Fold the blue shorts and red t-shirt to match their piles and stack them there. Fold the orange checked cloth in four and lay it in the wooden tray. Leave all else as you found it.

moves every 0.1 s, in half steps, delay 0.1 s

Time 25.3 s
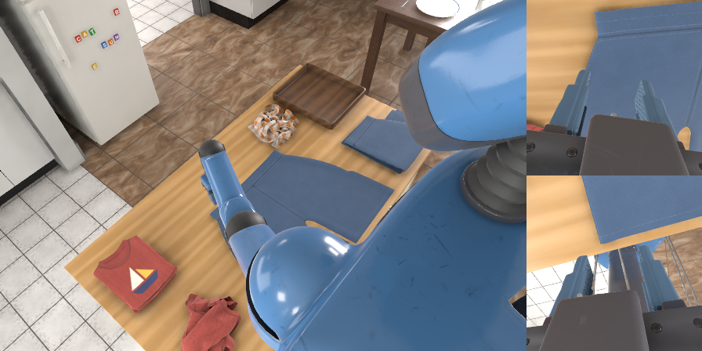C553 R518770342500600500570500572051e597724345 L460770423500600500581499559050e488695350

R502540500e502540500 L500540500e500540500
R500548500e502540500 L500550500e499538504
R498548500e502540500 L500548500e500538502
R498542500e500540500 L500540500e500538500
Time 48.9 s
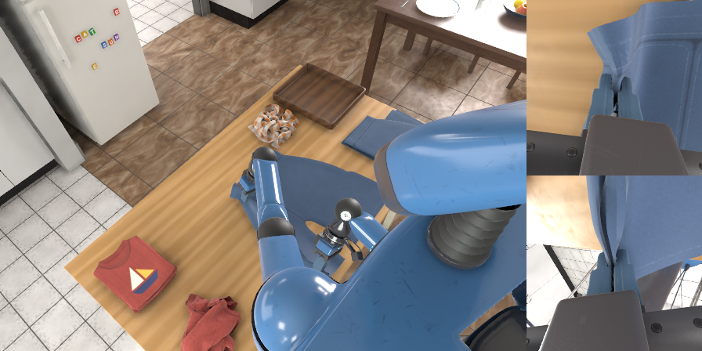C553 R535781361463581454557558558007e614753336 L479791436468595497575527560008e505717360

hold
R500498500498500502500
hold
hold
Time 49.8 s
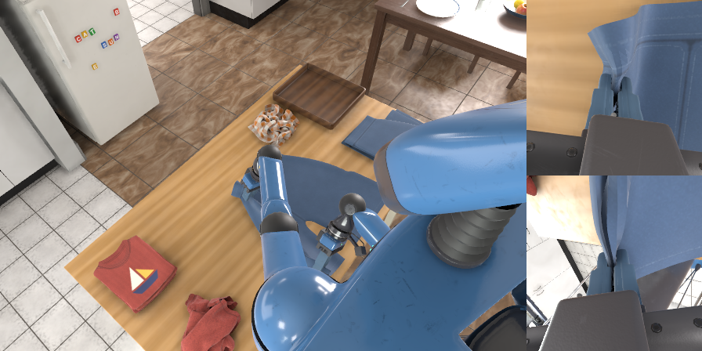C553 R536780363460577450554564554007e613753335 L480790437464593496574531560009e507715362

B501493503
B502485507
B502476512
L505500505 B503468516
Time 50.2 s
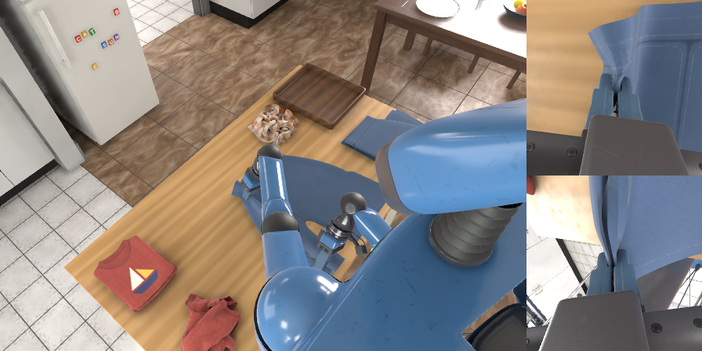C553 R537780364461577450554564555007e615753338 L480790437465593496574530560008e508715363

B504461519
B505455521
B506450524
B507447527
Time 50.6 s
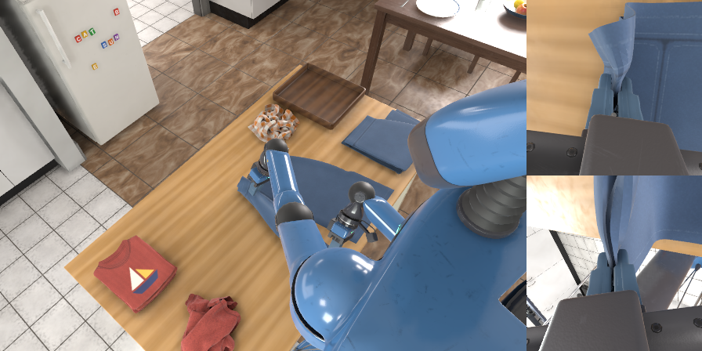C553 R547780373463577447551564558007e626753351 L486790443465593494570531564008e518715370

B507443529
B507441529
B507441529
B507442528
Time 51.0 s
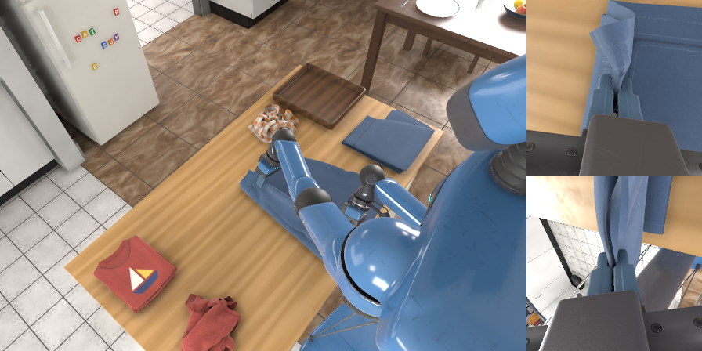C553 R560780387468577444545564562007e641753373 L493790452465593491564531570008e531715382

B506443528
B506447527
B506451524
B505457521
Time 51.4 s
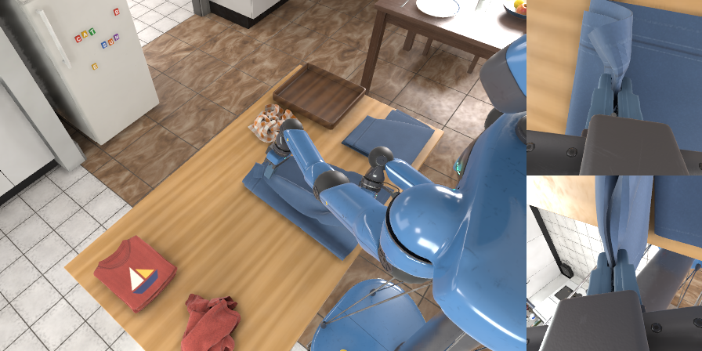C553 R572780403473577442540564566007e653753395 L500790462466593488558531576008e544715395

B504463519
B503470515
B502477511
B501486507
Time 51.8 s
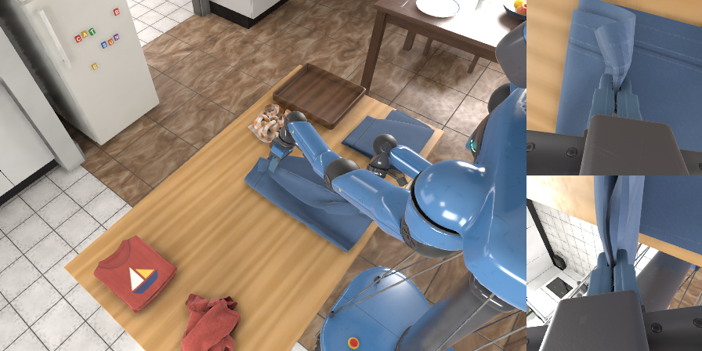C553 R579780414476577440536564568007e661753411 L504790469467593486553531579007e551715405

B501494503
hold
hold
hold
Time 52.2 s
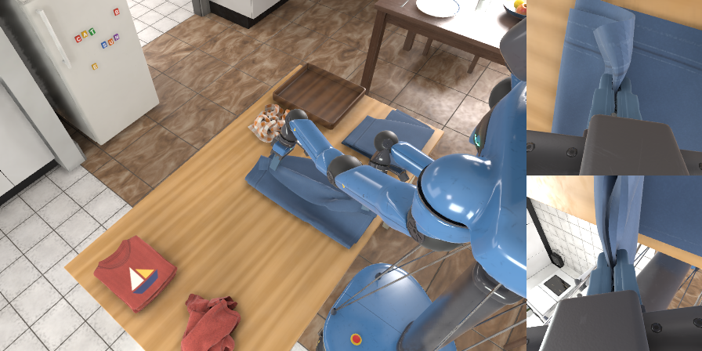C553 R581780417477577440535564568007e662753415 L504790470467593485552531580007e553715407

hold
hold
hold
R499500496 L499500496 B500499500
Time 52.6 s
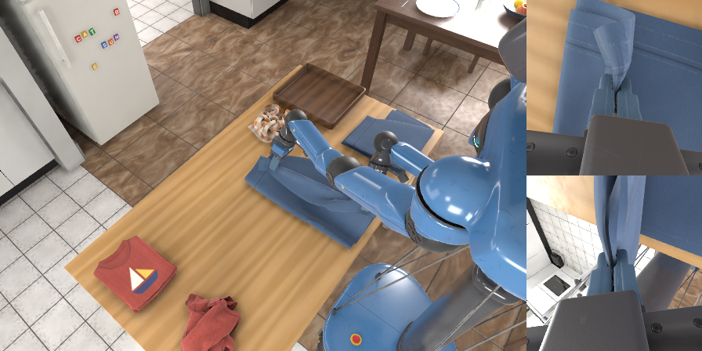C553 R581780417477577440535564569007e662753414 L504790470467593486552531580007e553715407

R495500491 L495500491 B501497500
R495500489 L493500489 B501495500
R495498489 L493500489 B502493500
R494498487 L494498485 B502491500
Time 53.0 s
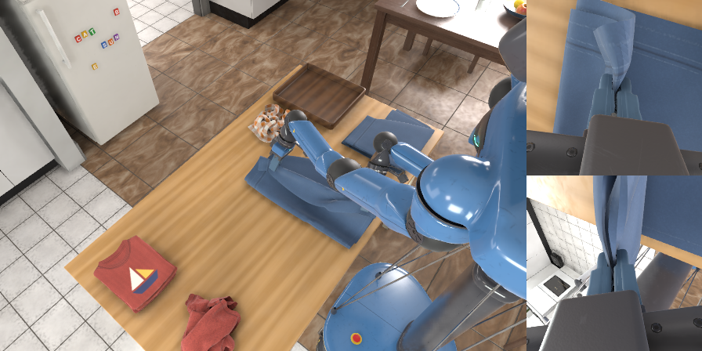C553 R580780416477577440535564569007e663753416 L504790469467593486552530580007e554717406

R492500483 L492498483 B502490500
R491500480 L489500478 B502489500
R489498476 L487500476 B503488500
R488498474 L488500474 B503487500
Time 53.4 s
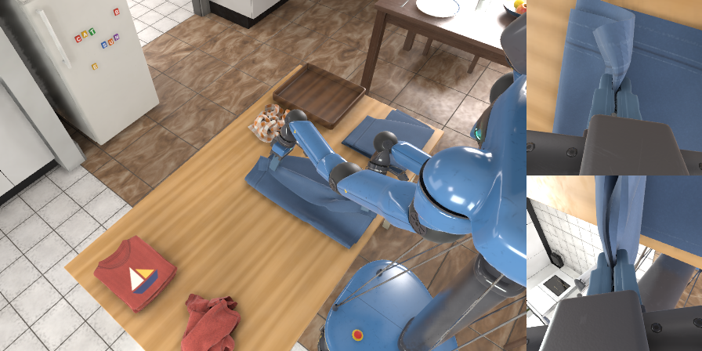C553 R581780416477577440535564569007e665753421 L504790470467593486552531580007e556722406

R488500474 L488500474 B503486500
R488500474 L486500474 B503485500
R488498472 L486498474 B503484500
R488498472 L488498472 B503485500
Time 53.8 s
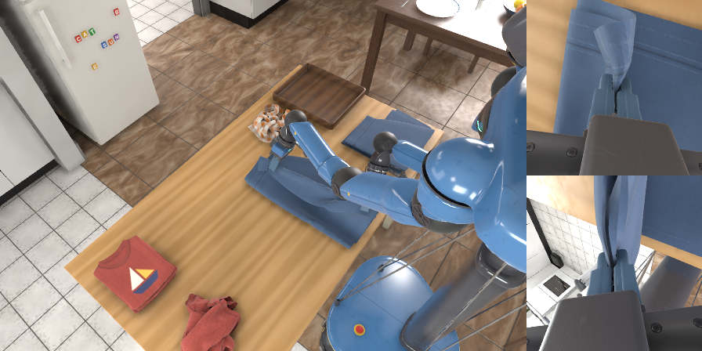C553 R580780416477577440535564569007e668753428 L504790469467593486552530580007e558727407

R486500472 L486498472 B503485500
R486500472 L484500469 B503485500
R486498474 L486500474 B503485500
R488498474 L488500474 B503486500
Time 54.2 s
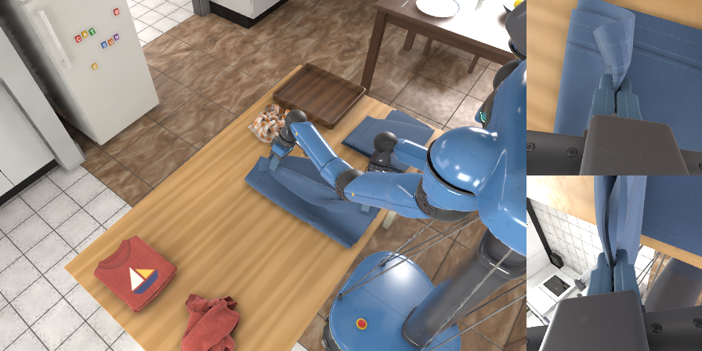C553 R581780416477577440535564569007e670753436 L504790469467593486552531580007e561732408

R489498476 L487500476 B503487500
R491500479 L489500478 B503488500
R489500478 L491498480 B503489500
R491498480 L491500480 B502490500
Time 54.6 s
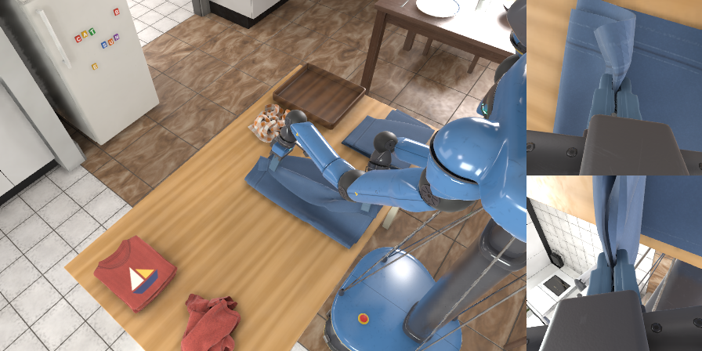C553 R581780416477577440535564569007e671754443 L504790470467593486552531580007e564734409

R494498485 L492500485 B502492500
R495500489 L495498489 B501494500
R495500491 L495498491 B501495500
R497498492
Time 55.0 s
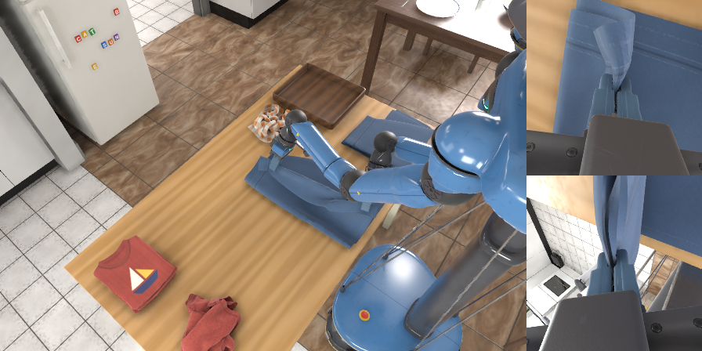C553 R581780416477577440535564568007e671754447 L504790470467593486552531580007e566736410

L499500496
hold
hold
L500498500
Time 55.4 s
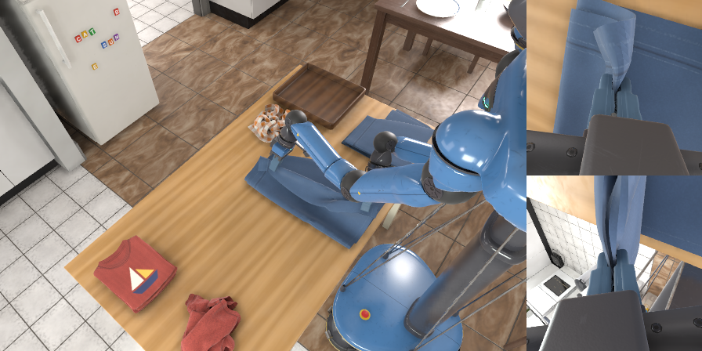C553 R580780416477577440535564568007e671754447 L504790469467593486552531580007e566736410

hold
hold
hold
R500500500
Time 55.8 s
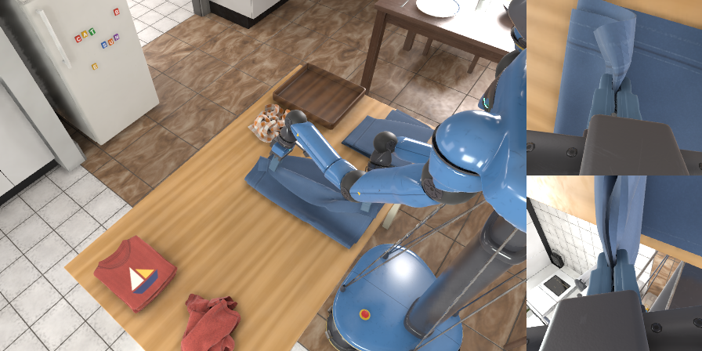C553 R580780416477577440535564568007e671754447 L504790469467593486552531580007e566736410

hold
hold
R507502507504502499500 L502500502502500500500
R514504516511504495500 L504502503502498498500
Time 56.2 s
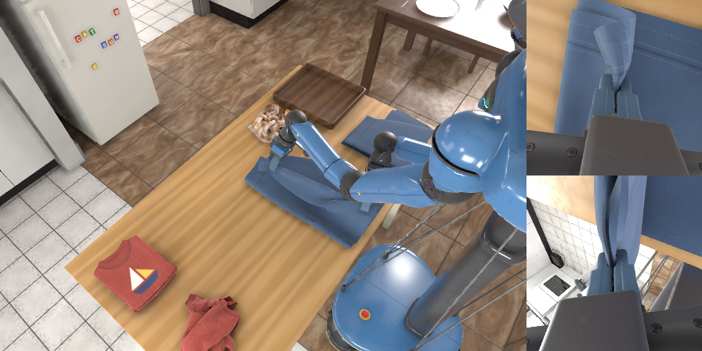C553 R580780416477577440535564569007e671754447 L504790469467593486552531580007e566736410

R519510523515506494500 L503504505505498497500
R520514527519508493500 L503506505507498495500
R522516529521508491500 L503508505507496495500
R522518529521508491500 L503510505505496495500
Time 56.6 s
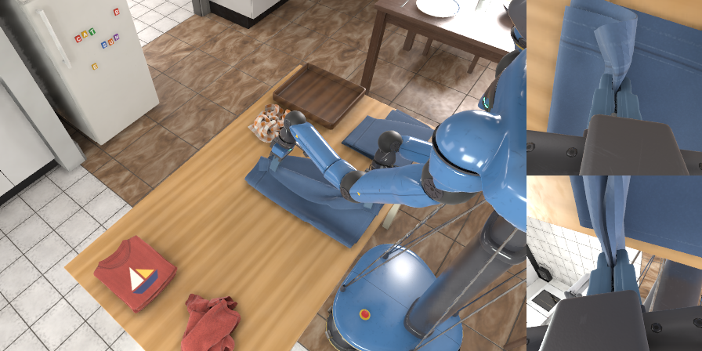C553 R585783422479585452542553574007e674754447 L505792470470595489552526582007e566736410

R520522527521506491500 L505510507505498493500
R521524525520506489500 L505510507507498493500
R519524523520506489500 L503512507507496493500
R517526521521506491500 L503514507507496493500
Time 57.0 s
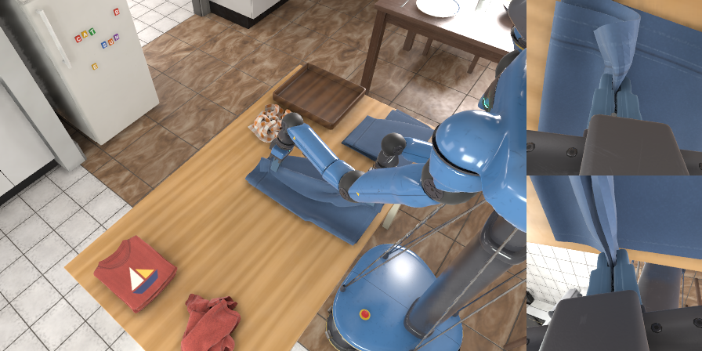C553 R589788428483593467550537579007e676753448 L506794472475597492551520584007e565736410

R515530520521506491500 L503514507505496491500
R513532520520506491500 L503514505505496491500
R511536520520506491500 L503516507505496491500
R512538518520506491500 L505520507506496489500
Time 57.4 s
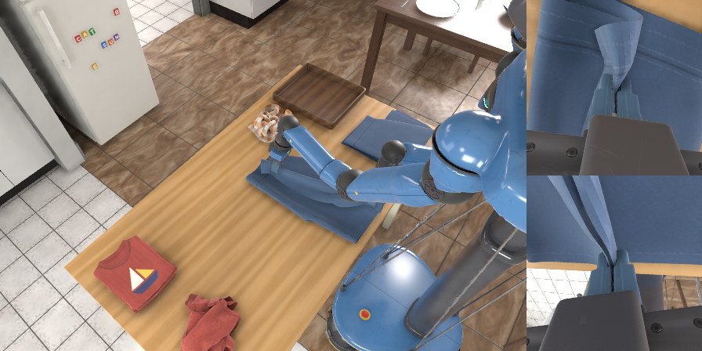C553 R592795433489598483555521581007e677753449 L506798473483598496549513586007e563735410

R508530513515504492500 L503516505503498490500
R505522507511502493500 L502512502503500494500
R504512503
R502502500
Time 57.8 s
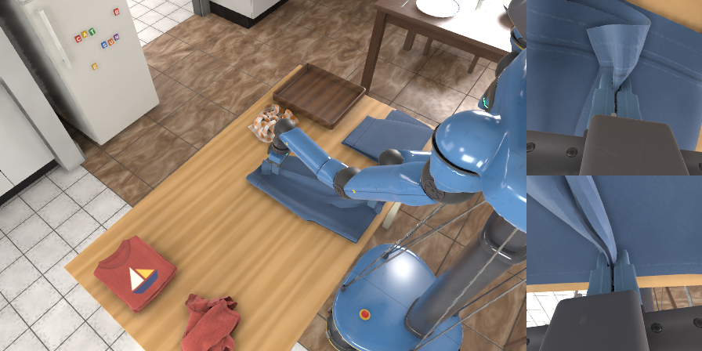C553 R594801435494600493558509581007e676753450 L507801474489599498549507587007e561733411

hold
hold
R502500500502500498505 L500500502500498498507
R502502500503500496515 L500502502501498496519
R502502502503500496500 L500502502503500494500
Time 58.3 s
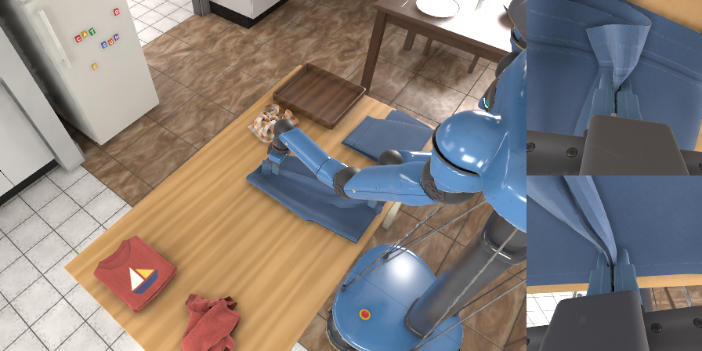C553 R594801435495600494558508581007e676753450 L507801474490599498548507588007e560733411

R502502502505502497525 L502502502503500494530
R502502502505502497500 L504502503
R502502502503500496508 L503502505503500496521
R503500505 L505502507
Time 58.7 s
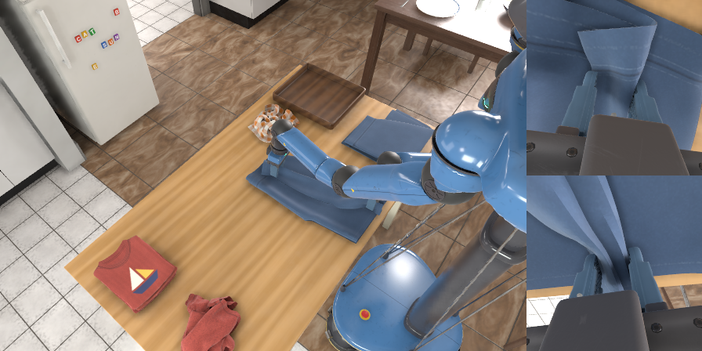C553 R594802436497600497559504581039e674753450 L507802475493600499548504588044e559732412

R505500505502500498507 L505502507501500496508
R505502505504500499500 L505502507501500496500
R505502507502500498506 L503500507502500498506
R505502507502500498500 L505500507502500498500
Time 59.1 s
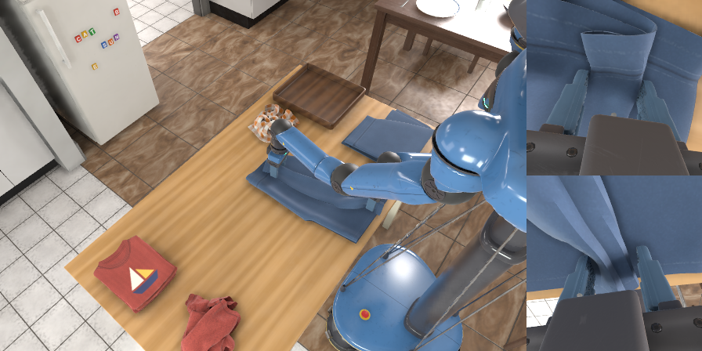C553 R595802437499600499559502581053e674753450 L508802476496600501548502588060e558731413

R505500507502500498503 L507500507500500498504
R507500507 L507500509500500498500
R507500507 L507502511
R507500507500500498500 L507500511500500498500
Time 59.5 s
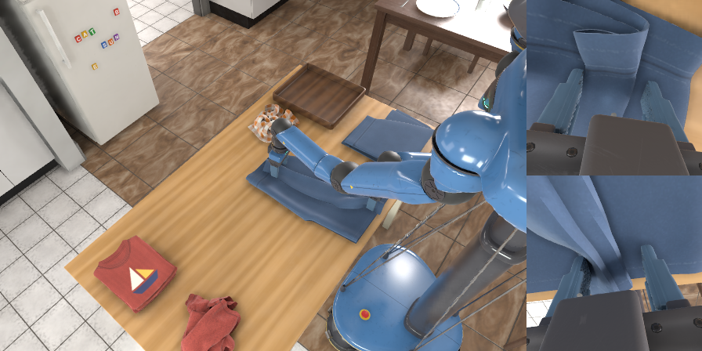C553 R597803438500600500559500581056e675753450 L510803478497600501548500588064e558730414

R507500509 L505498509
R507500509 L505500511
R509500509502500500503 L508502511500500500503
R512500514 L510500514
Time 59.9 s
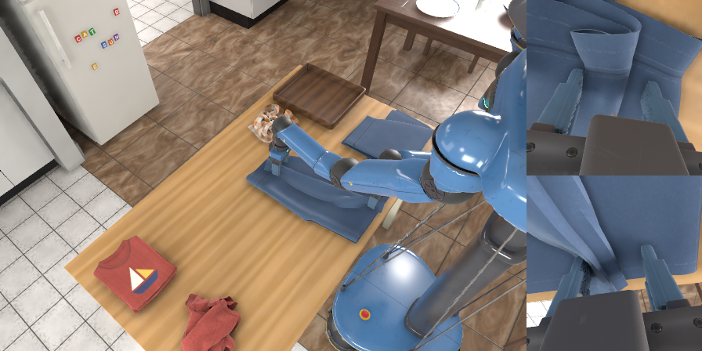C553 R598803440501600500559500581056e676753449 L511803481498600501548500588064e558728416

R514500516500500500500 L512498518
R514500518 L513498522
R515500520 L513500522
R517500523 L515500522
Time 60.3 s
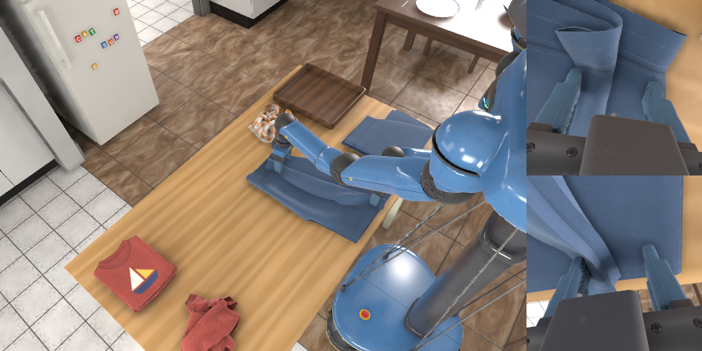C553 R601803444500600500559500581059e680753449 L514803485498600501548500588067e558726419

R517500521 L515498522
R510500512 L508500513
R503500505
L500500500
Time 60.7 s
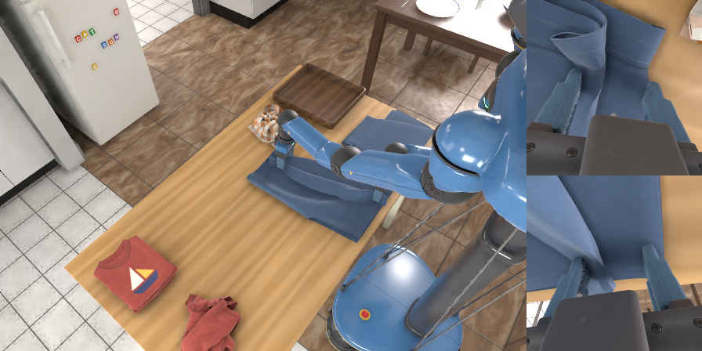C553 R604803448500600500559500581059e683752448 L516803488498600501548500588067e558723422

hold
hold
hold
R505500505500500500496 L505498507502500500500
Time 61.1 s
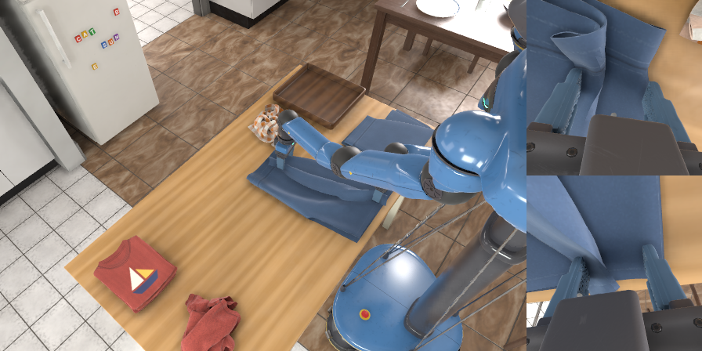C553 R604803448501600500559500581059e683752448 L516803488498600501548500588067e558723422

R508500511500500500494 L508498511
R510498514 L510498514
R510498512 L510498516
R510500512 L512500516
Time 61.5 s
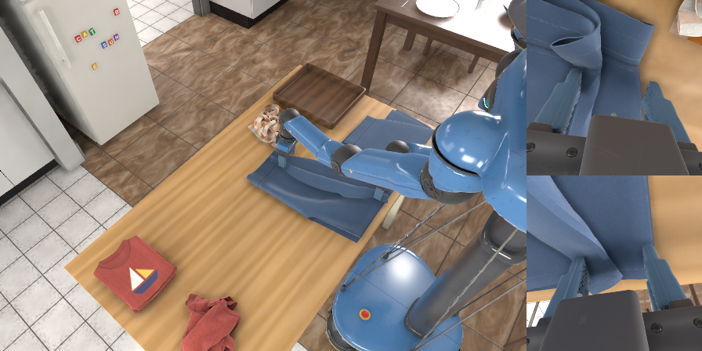C553 R605802450500600500559500581054e684752447 L518803491498600502548499588067e559722423

R510500514500500500496 L510498516
R510498512 L510498514
R510498512 L510500514
R510500512 L510500514
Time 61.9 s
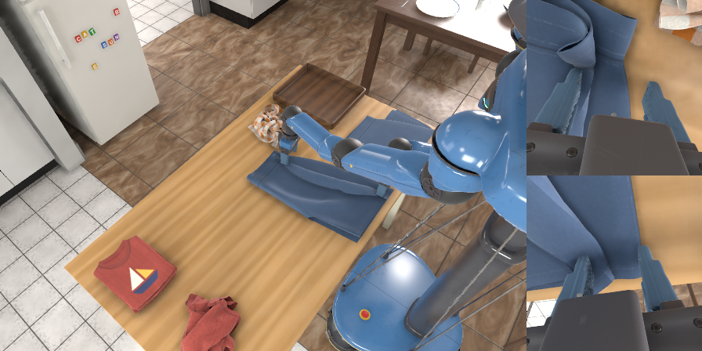C553 R608802453500600500559500581049e687751446 L520803494498600502548499588067e559719427

R510500512502498500496 L510500514
R510500512 L510498516
R510500512500500500500 L508498515
R508500511 L508500515
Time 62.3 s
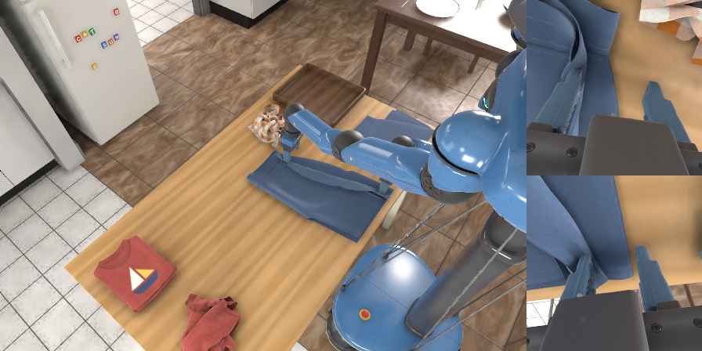C553 R610802455500600500558500581045e689750445 L522803497498600502548499588067e559714430

R508500511500500500496 L510500514
R508500511 L509498509
R508500511 L505498505e499484506
R505498507
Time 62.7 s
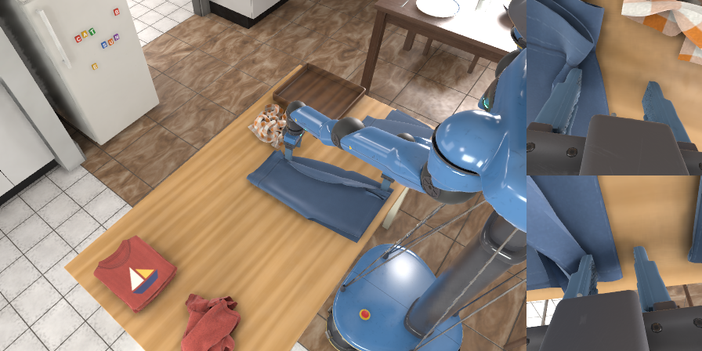C553 R612802458500600500558500581041e690750443 L524802500497600502548499588067e558707435

hold
R500500500
hold
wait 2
R500490500500500500503 L500490502e511536479
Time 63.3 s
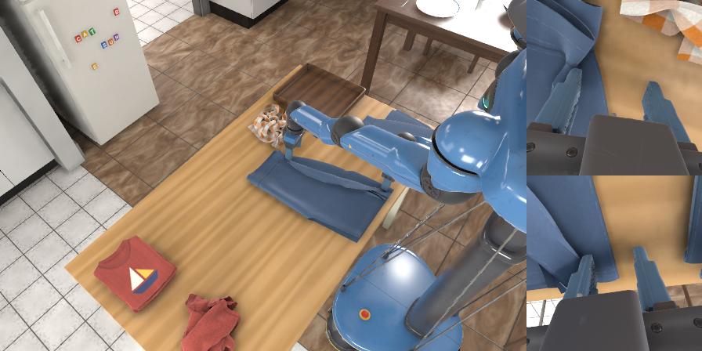C553 R612802458500600500558500581041e690750442 L524802500498600502548499588067e558705436

R500480500 L500480500e520564462
R500476498500498500510 L503476494500502500503e517554468
R497470495500496500500 L505472493
R495466495500494500507 L508466489500500500505
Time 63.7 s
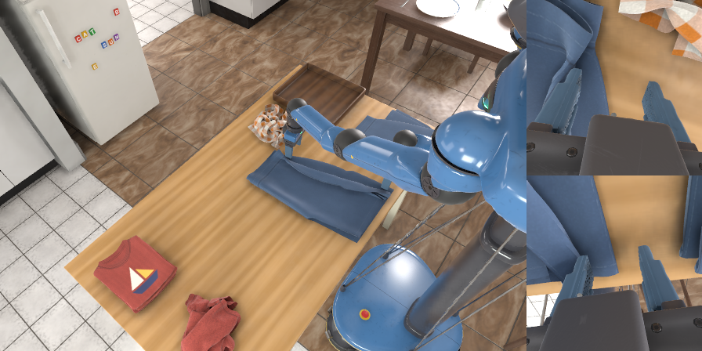C553 R612799458500600500558500582051e690750442 L524799500497600503549499587067e561715431

R489472494500492500500 L513474478
R481486493500492500507 L519486464498500500500
R473494490500490500500 L527496451496500497500
R469496490500490500505 L533498442497500495500
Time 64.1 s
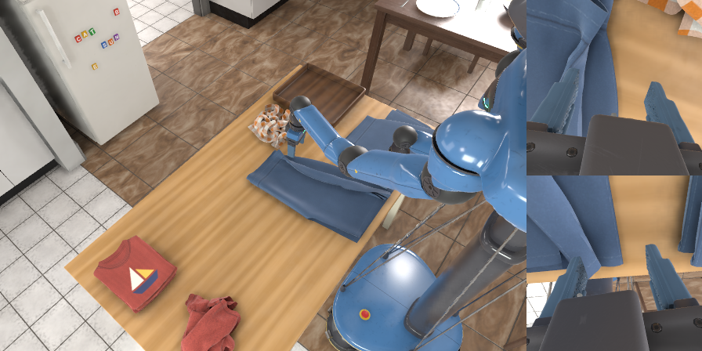C553 R610793457500600500553500585065e687751444 L527793495497600502549499587072e565726423

R465498489500490500500 L535498438
R465500489500490500504 L535500440498500498503
R465504489500490500500 L536508447
R463510489500490500500 L535514452498500500504
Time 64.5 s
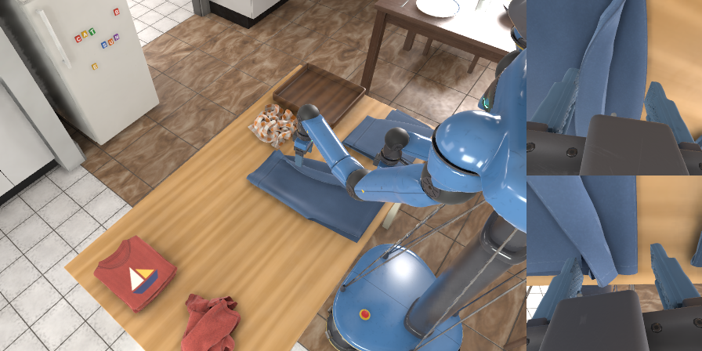C553 R602793455500600500546500589074e680753446 L534793482499600501549499587072e571738410

R469514490498492500500 L530516462
R477514493 L520516473
R486510496500498500500 L512510484
R496504497500498500503
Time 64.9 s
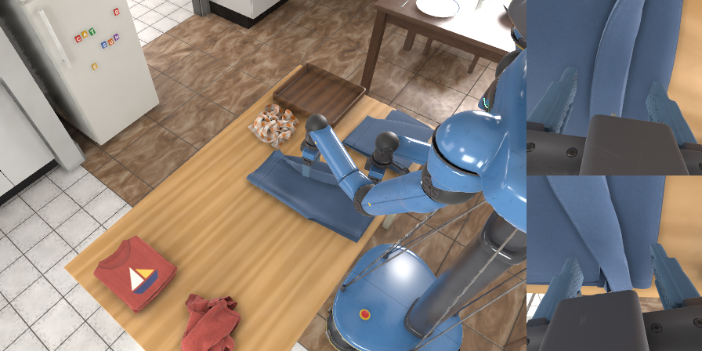C553 R595796453500600500541500591074e673754447 L541796473499600500549500587076e576744402

hold
hold
hold
hold
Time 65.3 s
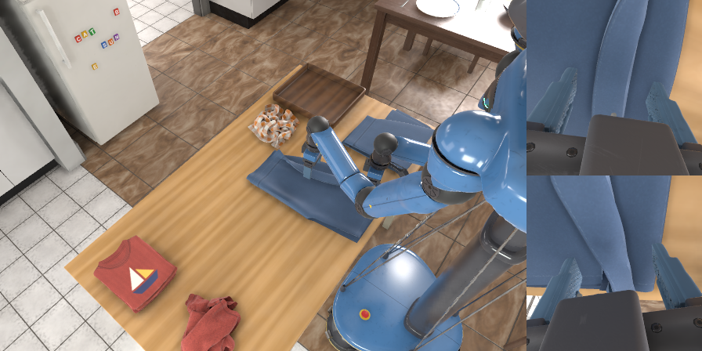C553 R595796452500600500541500591077e673754447 L541796473499600500549500587076e577744401

hold
R500514500 L500516500500500498500
R500528500 L500530500
R500530500 L500530498
R500524500502500502500 L500524498
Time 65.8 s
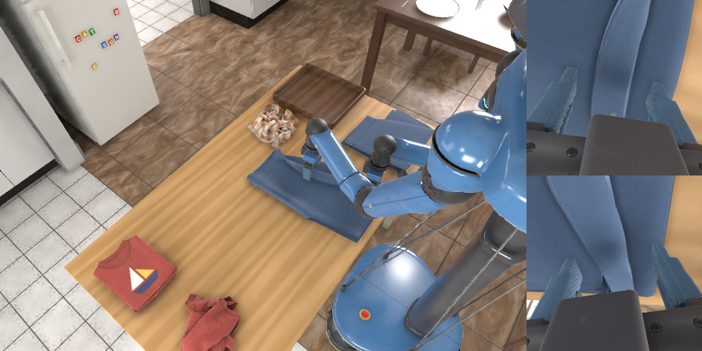C553 R595800452500600500541500591077e673754447 L541800473500600500549500587076e577744401

R502514500 L500516500
R504508503500502500497 L501508504
R507504511 L506502513
R510500518500502500500 L511500522
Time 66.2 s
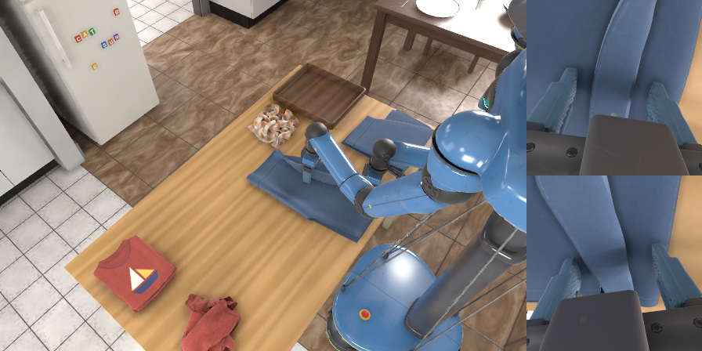C553 R595803453500600500541500591077e674754447 L541804473500600500549500587076e577744401

R509500520500504500497 L513500524
R510500518500504500495 L513500522
R508500515500504500500 L513498520
R508500513500504500497 L513498520500500500497
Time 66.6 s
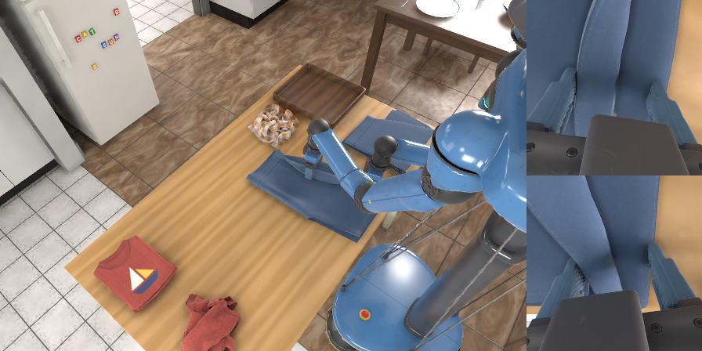C553 R597804457500600500543500590069e676753446 L544804478500600500549500587076e577743405

R508500513 L511500520500500500497
R508498511502502500496 L511500522
R508498511502504500500 L511500522
R508500511500504500495 L513498520
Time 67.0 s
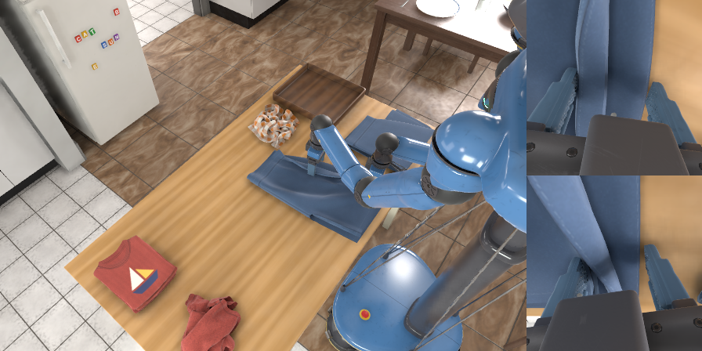C553 R599804459500600500545500589063e677753445 L546804482500600500549500587073e577741408

R507500511500504500500 L513498520
R507500511500504500496 L511500520
R508500511500504498500 L511500520
R508500511500504498495 L513498522500500500497
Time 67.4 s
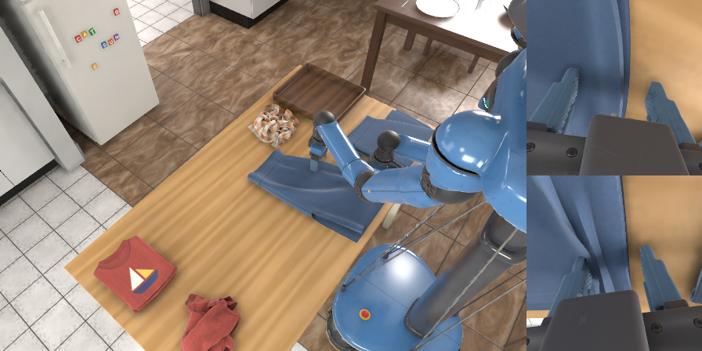C553 R600804462499600500548500588054e678753444 L549804487500600500549500587073e577738412

R508500511500504500500 L513500522
R508500511500504500496 L511498520
R510500512 L511498520
R510500514502504500495 L513500520
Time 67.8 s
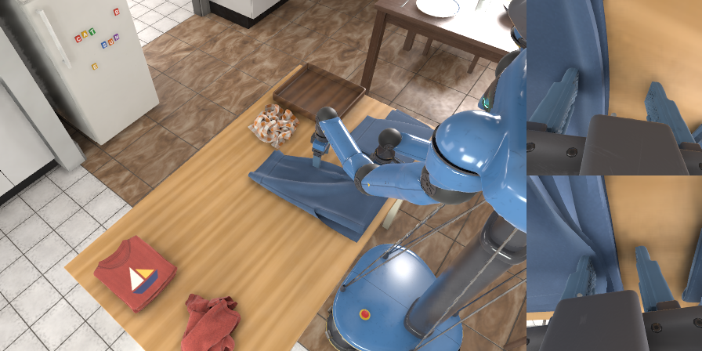C553 R602804465500600500551500586045e679753444 L552804492500600500549500587070e577736416

R510500514 L513498522
R510498514500504500494 L511498520
R510498516 L511498522
R510500516500504500500 L511500520
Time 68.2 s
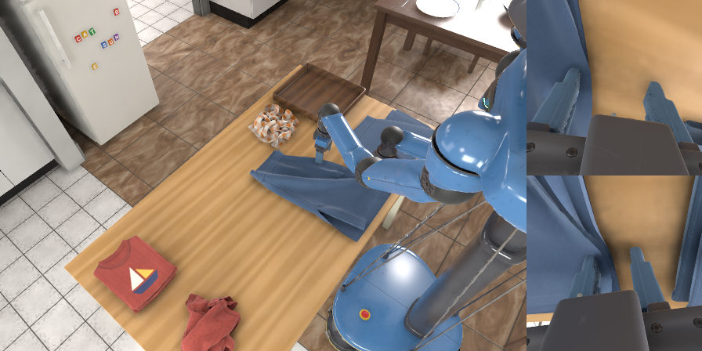C553 R604803468500600500553500585034e680752442 L555803496500600500549500587070e578732421

R507500509 L507498511
L502500502
hold
hold
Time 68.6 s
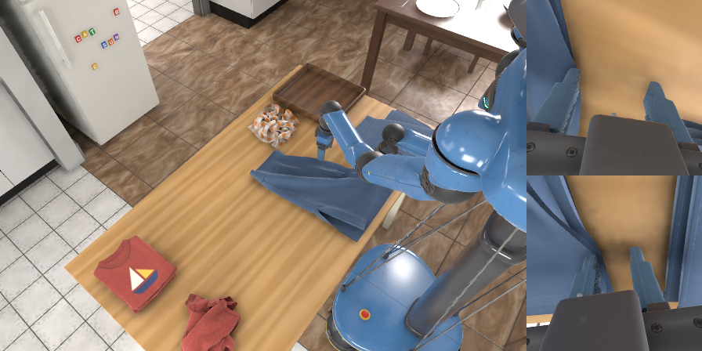C553 R606803470500600500555500584034e680752441 L556804499500600500549500587070e578730423

R500466500500502498496 L498464502500502500480
R502436500500506498500 L497434504500506500500
R500452498 L498452502
hold
